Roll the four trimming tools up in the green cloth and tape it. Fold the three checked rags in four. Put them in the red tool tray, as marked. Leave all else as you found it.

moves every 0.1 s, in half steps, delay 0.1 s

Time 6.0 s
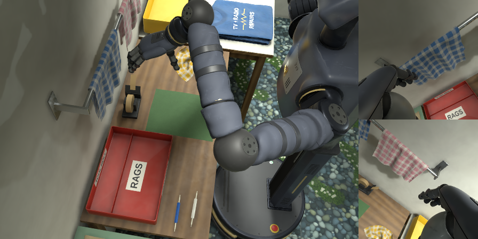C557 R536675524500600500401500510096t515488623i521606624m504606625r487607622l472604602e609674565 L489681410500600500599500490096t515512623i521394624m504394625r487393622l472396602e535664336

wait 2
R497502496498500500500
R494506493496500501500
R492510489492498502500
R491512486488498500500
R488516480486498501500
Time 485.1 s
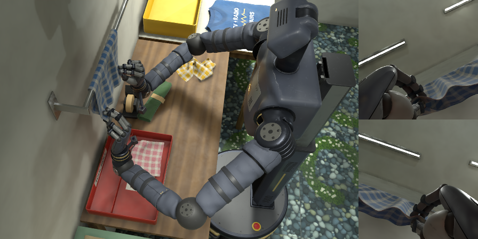C557 R456731447430434473570429493000t516543622i523556624m507556624r490543556l478541551e527768517 L450727400438434541430571507000t516457621i523444624m506445623r490457556l478458551e518755330

R508494498501500494500 L510494498499500494500
R516490499500500488500 L518490496499500486500
R524484499498500482500 L526486497498502480500
R531480500499500478500 L532482495497502476500
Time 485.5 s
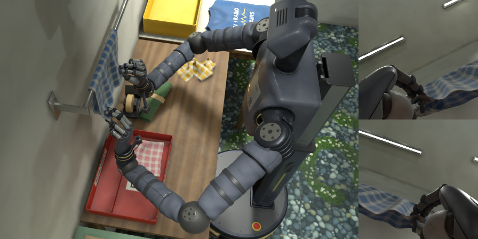C557 R458730447426438473565425494000t516543622i523556624m507556624r490543556l478541551e529768520 L452726399433438542435576507000t516457621i523444624m506445623r490457556l478458551e520754327

R535476499499500474500 L534480495497502474500
R535476499498498472500 L534478495496502472500
R533476499498498472500 L534478495496502472500
R533476499499498474500 L531480494494502473500
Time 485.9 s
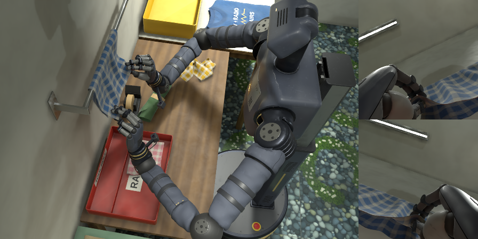C557 R465725446414456473547412495000t516543622i523556624m507556624r490543556l478541551e536770529 L459722398422456544453588505000t516457621i523444624m506445623r490457556l478458551e530749315

R533478499499498474500 L531480494495502475500
R529478502497498476500 L527480494497502476500
R523482503498498478500 L524484495498502480500
R517488503499500486500 L516488497499500486500
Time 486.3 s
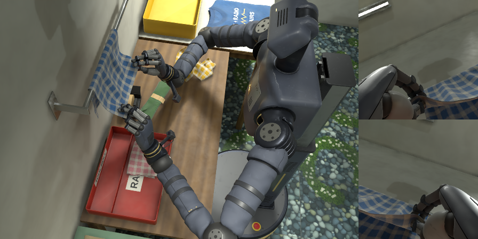C557 R471722447409470472532405497000t516543622i523556624m507556624r490543556l478541551e540772533 L465719397416470546468595504000t516457622i523444624m506445623r490457556l478458551e536745309

R511494502500500492500 L510492498498500490500
R504496501499500496500
R500498500
hold
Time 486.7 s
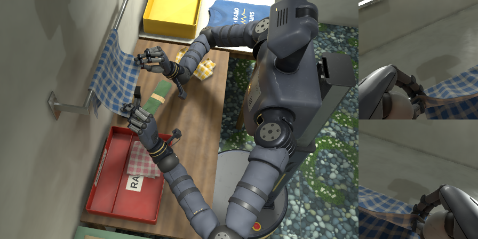C557 R472720447407476472526404497000t516543622i523556624m507556624r490543556l478541551e542773534 L466718397415476547474597502000t516457622i523444624m506445623r490457556l478458551e539742306

hold
hold
hold
hold
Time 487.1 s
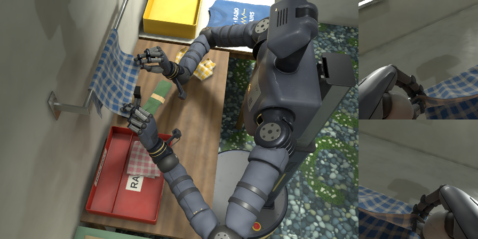C557 R472721447407475472526404497000t516543622i523556624m507556624r490543556l478541551e542773534 L466718397415476547474597502000t516457622i523444624m506445623r490457556l478458551e539742306

hold
hold
hold
hold
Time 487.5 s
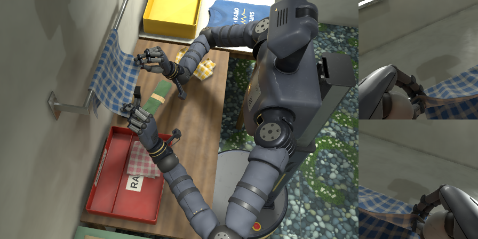C557 R472721447407475472527404497000t516543622i523556624m507556624r490543556l478541551e542773534 L466718397415476547474597502000t516457622i523444624m506445623r490457556l478458551e539742306

hold
hold
hold
hold
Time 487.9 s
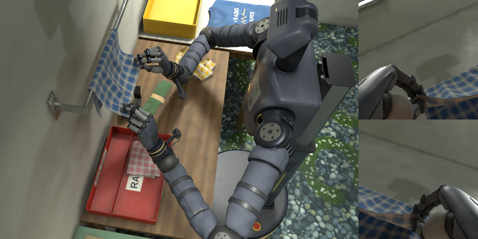C557 R472721447407475472527404497000t516543622i523556624m507556624r490543556l478541551e542773534 L466718397415476547474597502000t516457622i523444624m506445623r490457556l478458551e539742306

hold
hold
hold
hold
hold
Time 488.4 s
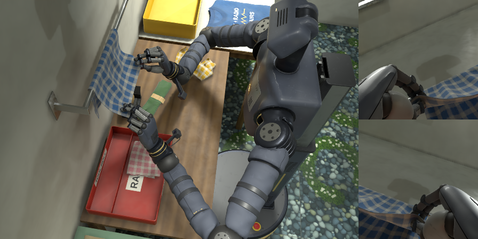C557 R472721447407475472527404497000t516543622i523556624m507556624r490543556l478541551e542773534 L466718397415476547474597502000t516457622i523444624m506445623r490457556l478458551e539742306

hold
hold
hold
hold
hold
